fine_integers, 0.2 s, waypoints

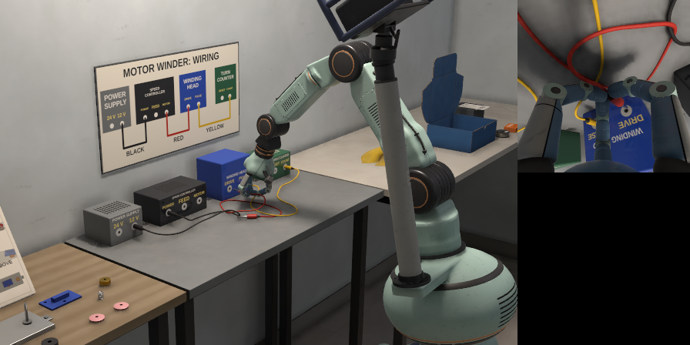R 553 -10 833, 35 1 -94, 83 47 31, 3, tips 0 -4 131, 12 7 133, -9 3 131. Base. Camera -852 1686 1616, 60 -74 -31, -78 -63 0
55328,-978,83289,14598,24251,2770,255,0,-416,13088,1250,746,13281,-858,306,13131,0,0,0

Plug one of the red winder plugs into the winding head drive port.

55516,-1226,82889,15005,23970,2693,0,0,73,12779,244,140,12569,-59,4,12630,12,3,1
